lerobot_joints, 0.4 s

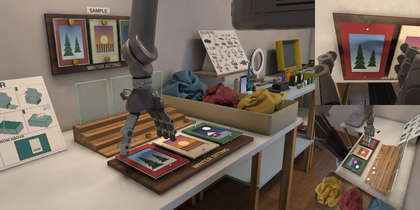R joints 14 62 18 121 92 -21 20, 447 20 82, -1 -4 -100, -27 -96 4, 151, tips 0 -88 176, 30 85 178, 0 86 178, -30 86 178. Torso joints 985. Camera 16 666 401, 50 -83 -25, -86 -51 -3
{"j1.pos": 13.5, "j2.pos": 62.2, "j3.pos": 17.8, "j4.pos": 120.6, "j5.pos": 91.7, "j6.pos": -21.0, "j7.pos": 20.1, "grip.pos": 99, "thumb_x.pos": 0.0, "thumb_y.pos": -88.1, "thumb_z.pos": 175.5, "index_x.pos": 30.3, "index_y.pos": 85.5, "index_z.pos": 177.9, "middle_x.pos": 0.0, "middle_y.pos": 85.9, "middle_z.pos": 177.6, "ring_x.pos": -30.3, "ring_y.pos": 86.0, "ring_z.pos": 177.7, "t1.pos": 985.2}

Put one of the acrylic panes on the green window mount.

{"j1.pos": 13.5, "j2.pos": 62.0, "j3.pos": 18.0, "j4.pos": 120.8, "j5.pos": 89.7, "j6.pos": -21.6, "j7.pos": 22.4, "grip.pos": 98, "thumb_x.pos": 0.0, "thumb_y.pos": -87.4, "thumb_z.pos": 175.6, "index_x.pos": 30.3, "index_y.pos": 85.3, "index_z.pos": 178.0, "middle_x.pos": 0.0, "middle_y.pos": 84.9, "middle_z.pos": 178.1, "ring_x.pos": -30.3, "ring_y.pos": 84.9, "ring_z.pos": 178.3, "t1.pos": 985.2}
